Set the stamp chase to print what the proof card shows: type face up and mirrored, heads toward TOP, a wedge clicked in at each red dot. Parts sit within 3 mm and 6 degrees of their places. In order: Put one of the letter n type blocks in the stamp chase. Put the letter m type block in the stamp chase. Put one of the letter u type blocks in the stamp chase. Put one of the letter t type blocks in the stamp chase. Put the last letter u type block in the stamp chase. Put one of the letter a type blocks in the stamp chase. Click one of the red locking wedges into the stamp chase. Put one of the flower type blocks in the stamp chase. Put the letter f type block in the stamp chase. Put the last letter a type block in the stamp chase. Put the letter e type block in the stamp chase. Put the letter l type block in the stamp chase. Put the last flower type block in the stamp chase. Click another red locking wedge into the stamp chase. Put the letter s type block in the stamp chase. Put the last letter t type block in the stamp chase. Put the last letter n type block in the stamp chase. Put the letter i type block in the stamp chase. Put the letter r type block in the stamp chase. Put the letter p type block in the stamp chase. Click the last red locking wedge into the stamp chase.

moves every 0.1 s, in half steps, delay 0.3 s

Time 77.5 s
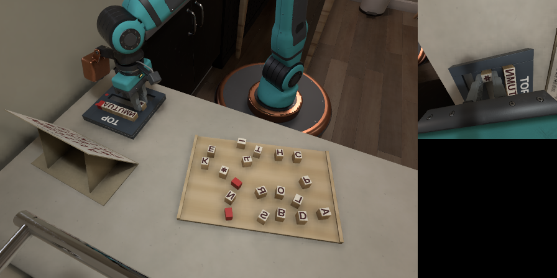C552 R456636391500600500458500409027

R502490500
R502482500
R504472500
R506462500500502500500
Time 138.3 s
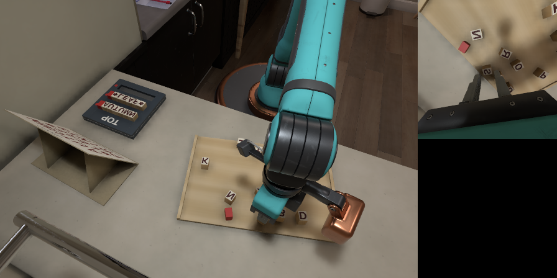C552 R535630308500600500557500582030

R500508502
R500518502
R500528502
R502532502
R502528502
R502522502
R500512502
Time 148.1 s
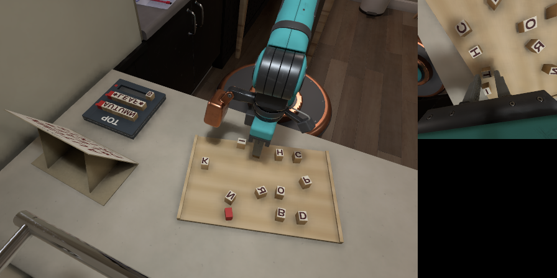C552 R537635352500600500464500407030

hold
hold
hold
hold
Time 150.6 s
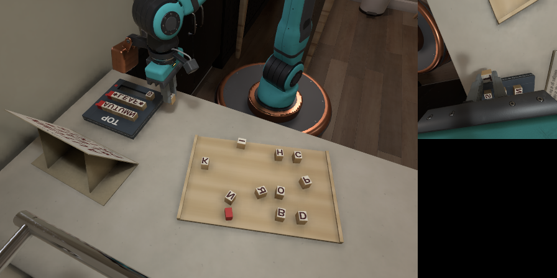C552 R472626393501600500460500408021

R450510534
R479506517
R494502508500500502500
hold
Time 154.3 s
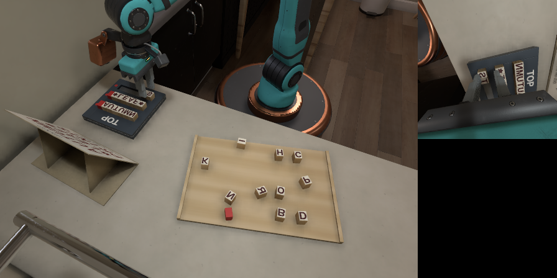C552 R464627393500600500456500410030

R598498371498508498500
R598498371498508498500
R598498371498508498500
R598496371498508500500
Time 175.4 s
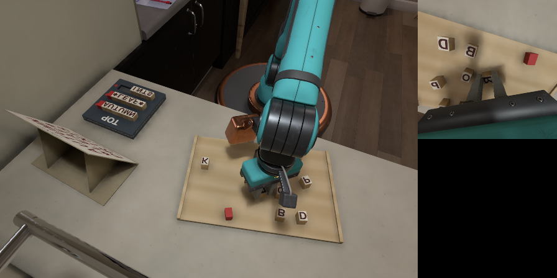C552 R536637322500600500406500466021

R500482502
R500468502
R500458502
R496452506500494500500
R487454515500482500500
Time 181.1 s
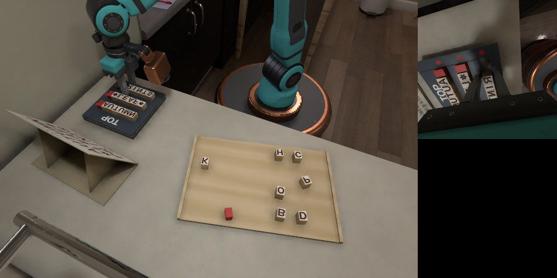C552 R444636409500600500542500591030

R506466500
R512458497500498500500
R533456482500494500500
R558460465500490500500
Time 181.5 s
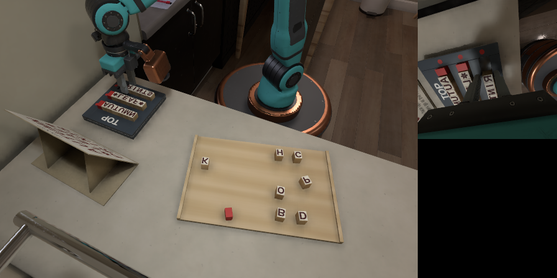C552 R444633409500600500542500591030

R589472442500486500500
R612484427500482500500
R626494418500478500500
R632496416500478500500
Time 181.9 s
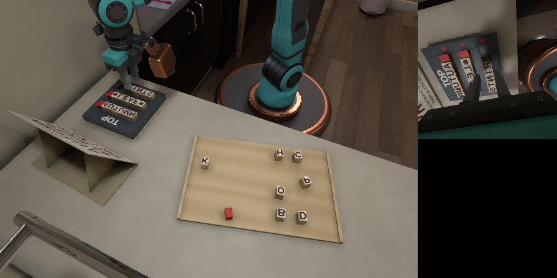C552 R455627402500600500536500593030

R634498414498478500500
R634498412498478498500
R636498412498476498500
R636498412500476498500
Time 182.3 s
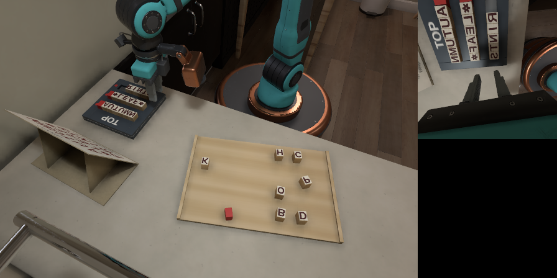C552 R476627387499600501524500597030

R636496412498476500500
R634498412498478500500
R634498412498478498500
R636498412500476498500
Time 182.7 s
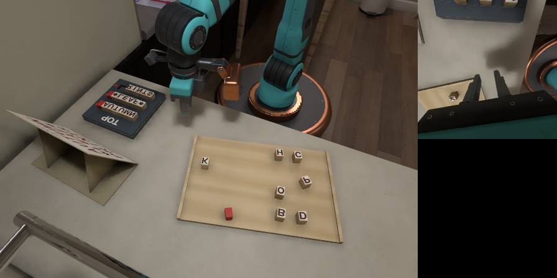C552 R496627374499600501512499599030

R636498412500476498500
R636498412498476498500
R634498412498478498500
R634498410498478498500
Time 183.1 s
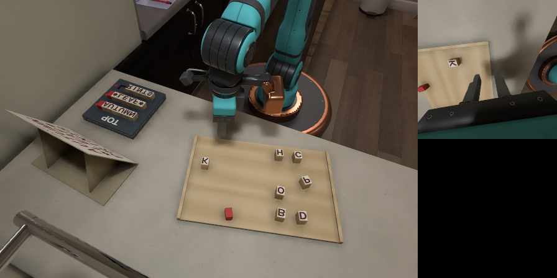C552 R521627357499600501497499600030

R634498410498478498500
R634500412498478498500
R624506420498478498500
R607510431500480498500
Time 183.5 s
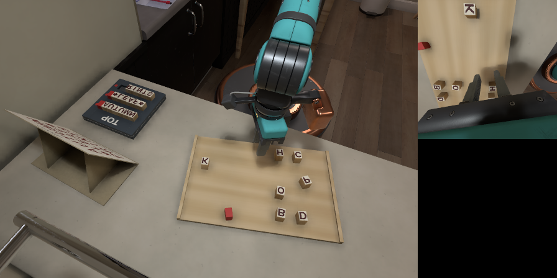C552 R541627344499600500486499599030

R576514450
R548514468500492498500
hold
R508504496498498500500
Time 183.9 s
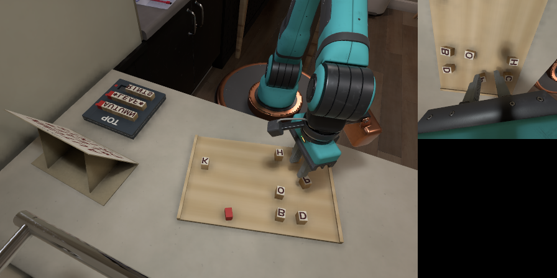C552 R560628331500600501475499597030

hold
hold
hold
hold
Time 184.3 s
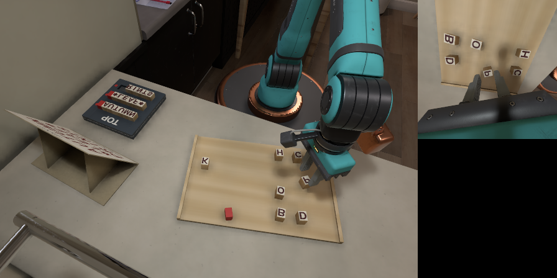C552 R562630329500600500473500596030

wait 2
R500506502
R500518502
R500528502
R500534502
R500528502
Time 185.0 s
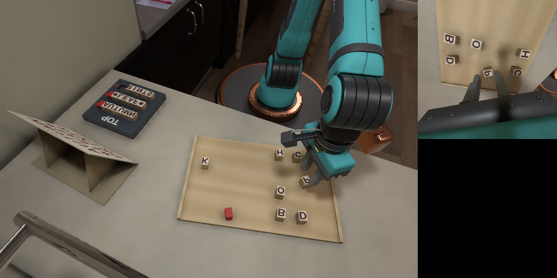C552 R562630329500600500473500596030

R500520502
R502512502
R502506502500500500470
hold
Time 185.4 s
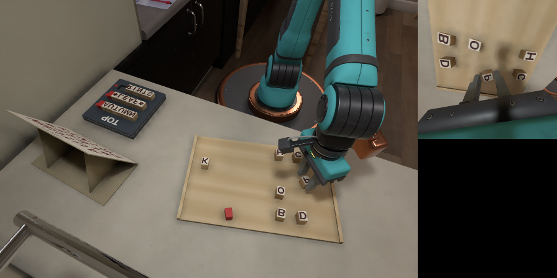C552 R562636329500600500473500596030

hold
hold
R500496502
R500490502
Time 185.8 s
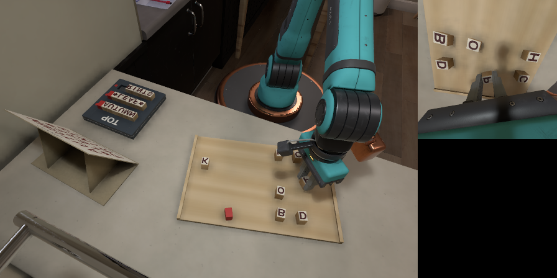C552 R562637329500600500473500596021

R500482502
R500470502
R498460502
R494452506500502500500
R483452513500504500500
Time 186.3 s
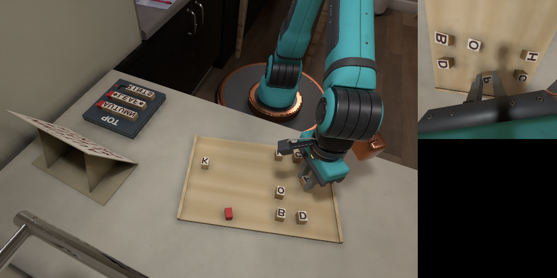C552 R562635329500600500473500596021

R457460530500508500500
R428472551500512500500
R397482569500516500500
R380490582500520500500
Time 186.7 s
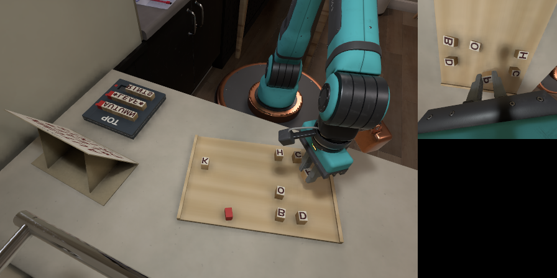C552 R560628331500600500475500597021

R370494588500522500500
R366498590500522502500
R364498590502522502500
R364498592502522502500
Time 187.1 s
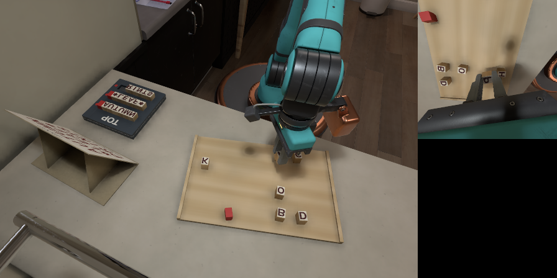C552 R541626344501600500485500599021

R364498592502522502500
R364498592500522502500
R364498592500522502500
R364498592502522502500
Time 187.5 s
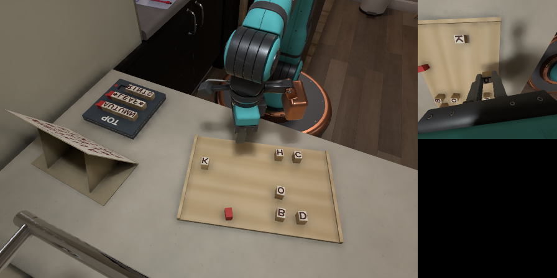C552 R518626359501600500498500600021

R366498592502522502500
R366498590502522502500
R364498590502522502500
R364498590502522502500
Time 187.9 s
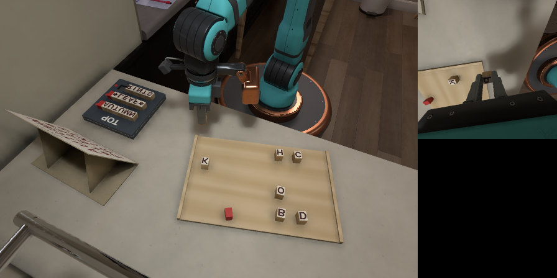C552 R495626374501600500511500599021

R364498592502522502500
R366498592502524502500
R366498592502522502500
R368500590502522502500
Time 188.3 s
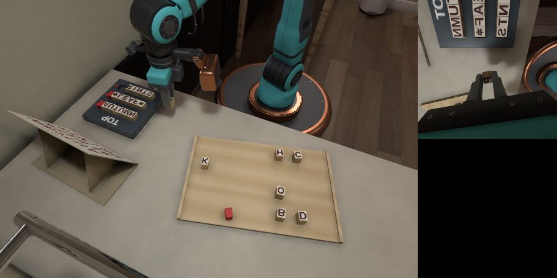C552 R472626389501600500523500597021

R376504584500520502500
R392508573500518502500
R421510552500514502500
R452510532
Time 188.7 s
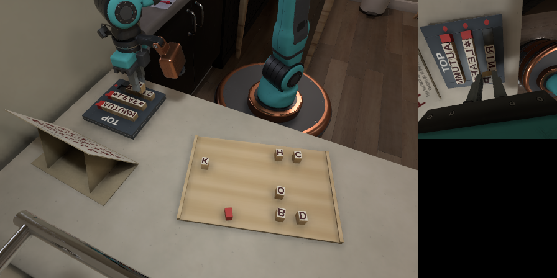C552 R450626404501600500536500593021

R477506515502504502500
hold
hold
hold
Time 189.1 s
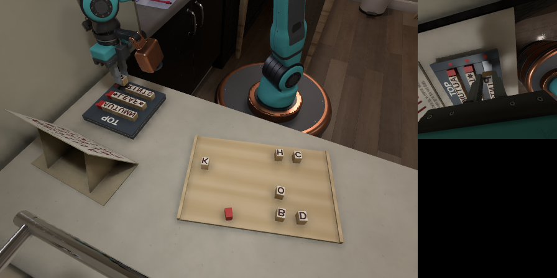C552 R439628411501600500541500591021

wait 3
R502504502
R502510502
R502520502
R502524502
R502524502
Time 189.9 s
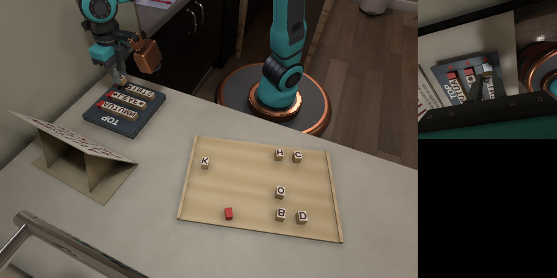C552 R439629411500600500542500591021

R502520502
R504516500
R506514500
R508508498
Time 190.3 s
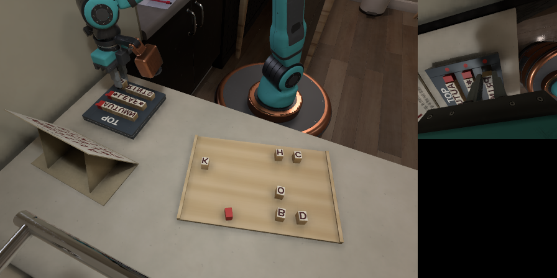C552 R439633411500600500542500591021

R508504498
hold
hold
R504498500
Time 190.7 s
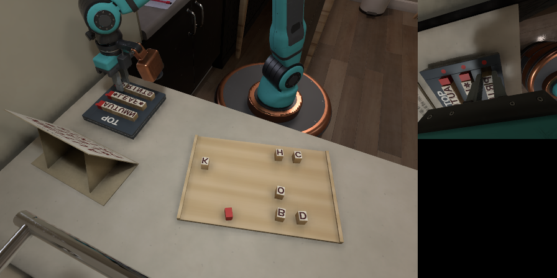C552 R440636411500600500542500591021

hold
hold
R502498502500500500514
R502498502500500500509
hold
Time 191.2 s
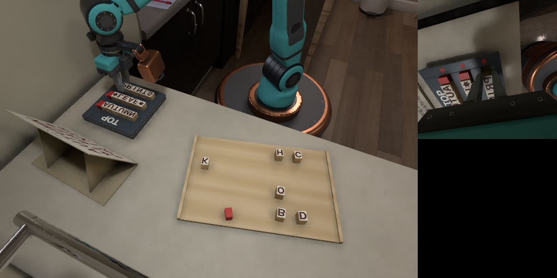C552 R440636411500600500542500591021

hold
R502492500
R502484500
R502472500
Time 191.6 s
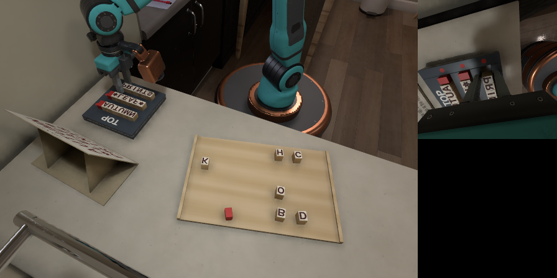C552 R440636411500600500542500591030

R504460498
R515456485500498500500
R532458461500494500500
R553468432500490500500
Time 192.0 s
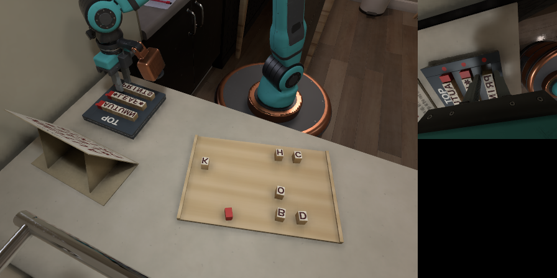C552 R440633410500600500542500591030

R572480407500486500500
R585490390500484500500
R592494380498482500500
R596496376498482500500
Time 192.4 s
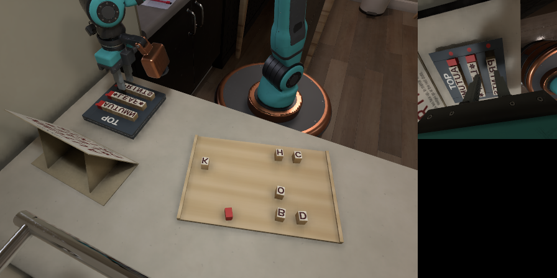C552 R447627401500600501537499593030

R596498376498482500500
R596498376498482500500
R596498376498482500500
R596498376498482500500
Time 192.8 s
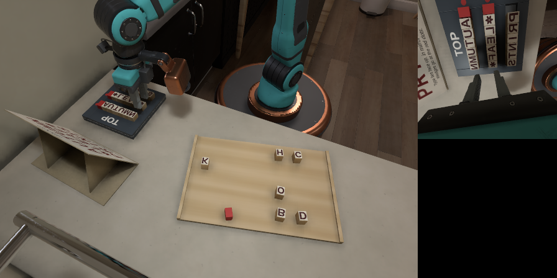C552 R463627380500600501528499596030

R596498376498482498500
R596498376498482498500
R596496374498482498500
R596498374500482500500
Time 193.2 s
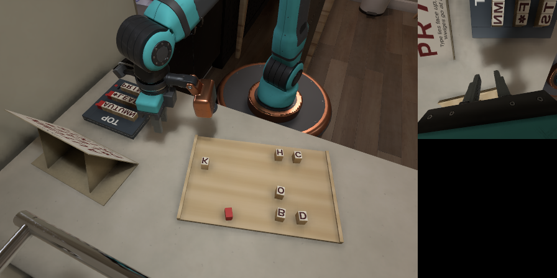C552 R480627356500600500516500599030

R596498374500482500500
R598498377498482500500
R596500376498482500500
R592502382498482500500
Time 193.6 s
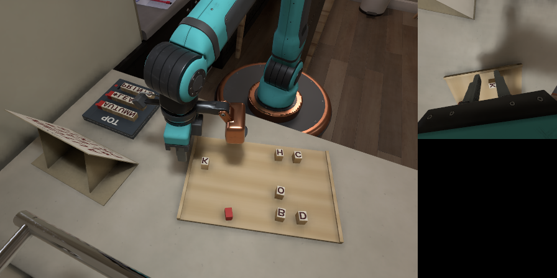C552 R494627338500600501507499600030

R583510392498484498500
R566512415498488498500
R545514442498492498500
R525510469
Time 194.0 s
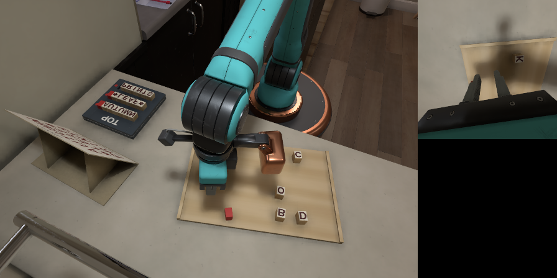C552 R509627317499600501497499600030

hold
hold
hold
hold
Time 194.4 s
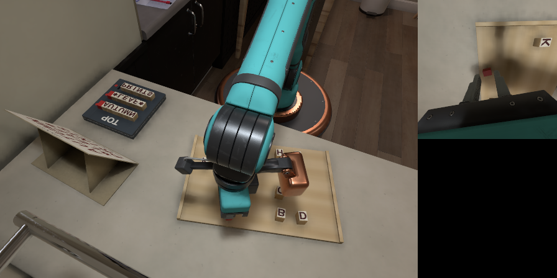C552 R515630310500600500493500600030

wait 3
R502508502
R502518502500498502500
R502530502
R500532502
R500530502
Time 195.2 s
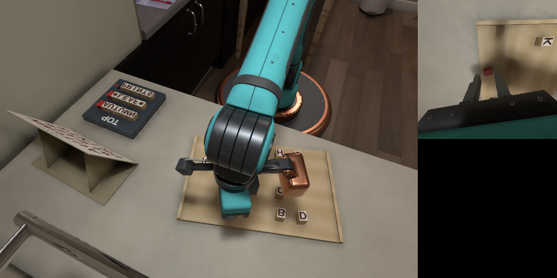C552 R515630310500600500493500600030

R500522502
R502512502
R502504502
hold
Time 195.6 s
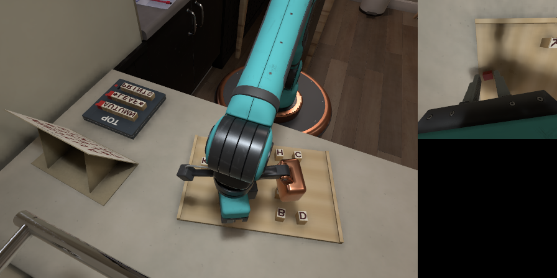C552 R515636310500600500492500600030

R502498500500500500470
R502498500
hold
hold
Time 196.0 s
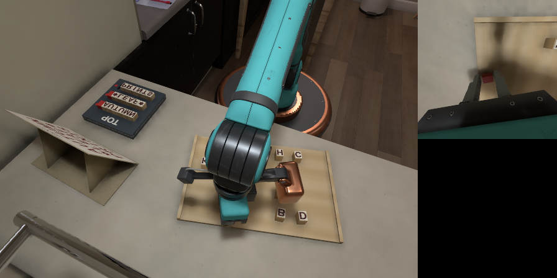C552 R515637310500600500492500600029

R502496502
R502490502
R502482502
R502470502
R500460502
R498452508
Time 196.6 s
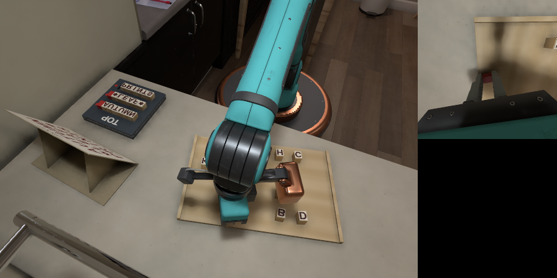C552 R515637310500600500492500600020

R489452518500502500500
R470458541500506500500
R449470568500510500500
R427482595500514500500
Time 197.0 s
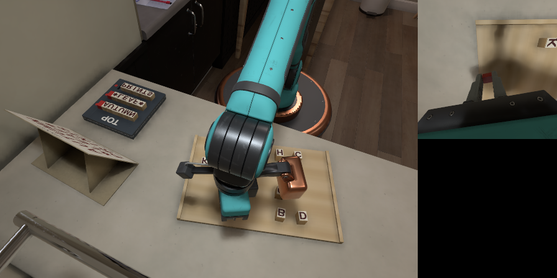C552 R515631310500600500492500600020

R417490612500516500500
R408494622500516500500
R406496626502518500500
R406498626502518502500
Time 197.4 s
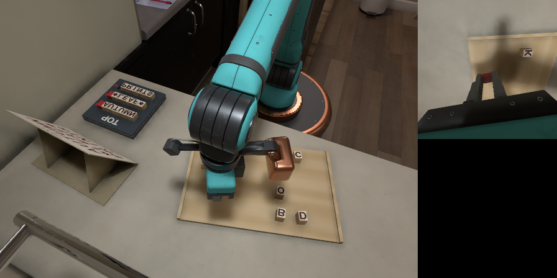C552 R506626322500600500498500600020

R406498626502518502500
R406498626502518502500
R406496626500518502500
R406498626500518502500
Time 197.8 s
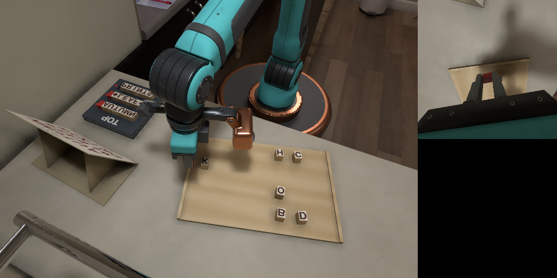C552 R488626345500600500510500600020

R406496626502518502500
R404498626502518500500
R404496626502518500500
R404498626502518500500
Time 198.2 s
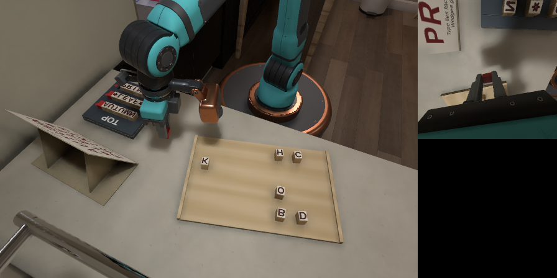C552 R474626364500600499519501598020

R404498626502518502500
R404498626502516502500
R406498624502516502500
R414504616500516502500
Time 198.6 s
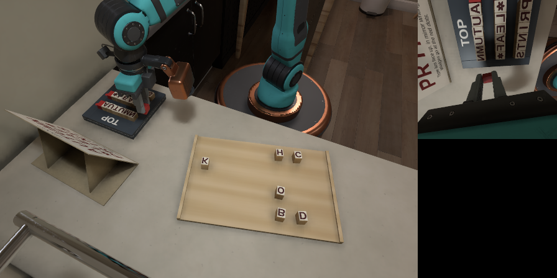C552 R457626385501600500529500596020

R425508601500514502500
R446510574502510502500
R466510544502506500500
R485506521
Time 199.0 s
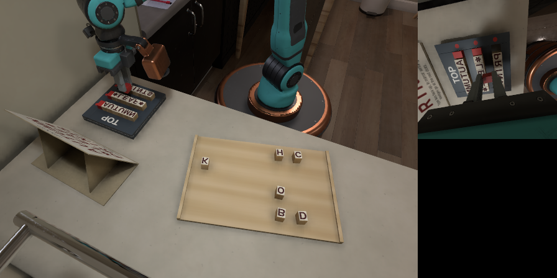C552 R442627405500600499538500592020

hold
hold
hold
hold
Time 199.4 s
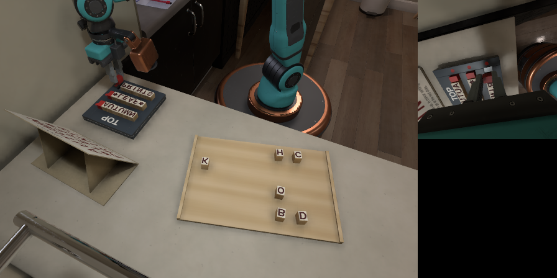C552 R436629412500600500541500591020

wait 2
R502504502
R502510502
R502518502
R502522502
R502524502
R502522502
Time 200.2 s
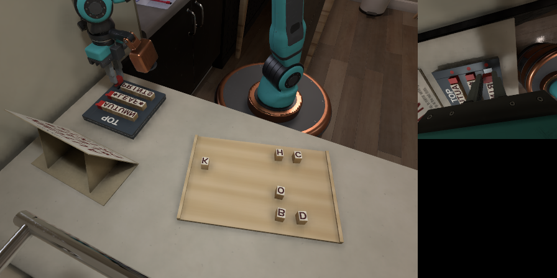C552 R436630413500600500541500591020

R502518502
R502514502
R502510502
R502508500
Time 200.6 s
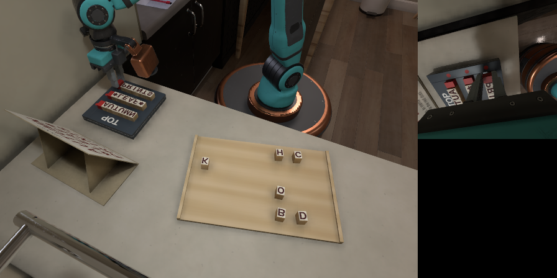C552 R436635413500600500541500591020

R502506500
R502508500
hold
hold
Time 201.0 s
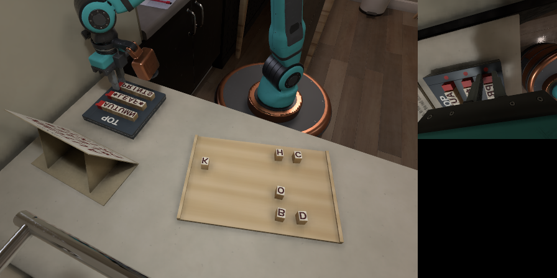C552 R436636413500600500541500591020

R502504502
R502500502
R502498502
R502496502
R502494500
hold
hold
R502494500500500500514
R502494502500500500510
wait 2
R502492500
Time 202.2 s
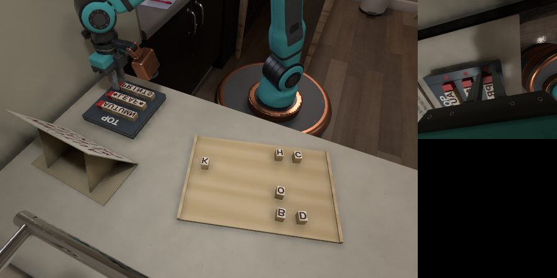C552 R436636413500600500541500591030

R502484500
R502466498
R502446494
R501418482
